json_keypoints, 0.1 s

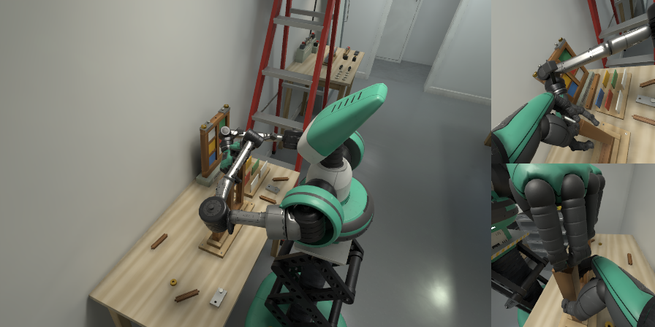R 405 -109 214, -68 1 -73, 0 100 0, 39, tips 15 19 124, 23 72 125, 7 74 126, -10 42 60, -22 40 54. L 402 -112 305, 1 -1 -100, -78 63 -2, 0, tips 16 -43 121, 23 -56 123, 6 -53 123, -10 -40 62, -21 -39 56. Base. Camera -33 886 1158, 30 -72 -62, -90 -43 5
{"right": {"points": [486.8, -109.4, 302.2, 405.2, -138.2, 214.0, 405.4, -79.1, 214.3], "thumb": [15.1, 19.0, 124.1], "index": [23.4, 72.2, 125.1], "middle": [6.7, 73.9, 125.7], "ring": [-9.8, 41.5, 59.8], "little": [-21.5, 39.8, 53.7]}, "left": {"points": [400.6, -110.8, 425.1, 394.4, -105.6, 304.9, 409.9, -118.2, 305.3], "thumb": [15.9, -43.4, 121.3], "index": [23.4, -55.8, 123.3], "middle": [6.2, -52.6, 122.5], "ring": [-9.7, -40.3, 62.5], "little": [-20.8, -39.2, 56.5]}, "base": [0.0, 0.0, 0.000]}

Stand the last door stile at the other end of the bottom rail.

{"right": {"points": [487.8, -109.6, 301.8, 406.1, -138.2, 213.7, 406.3, -79.6, 214.0], "thumb": [15.1, 20.0, 124.0], "index": [23.4, 72.8, 125.1], "middle": [6.7, 73.5, 124.7], "ring": [-9.8, 40.7, 64.4], "little": [-21.2, 39.2, 57.5]}, "left": {"points": [401.7, -111.2, 408.6, 394.3, -104.5, 288.6, 409.8, -117.2, 288.7], "thumb": [16.4, -48.1, 120.0], "index": [22.5, -52.5, 122.3], "middle": [6.2, -51.5, 121.4], "ring": [-9.8, -40.3, 59.7], "little": [-20.2, -39.7, 54.9]}, "base": [0.1, 0.1, 0.000]}
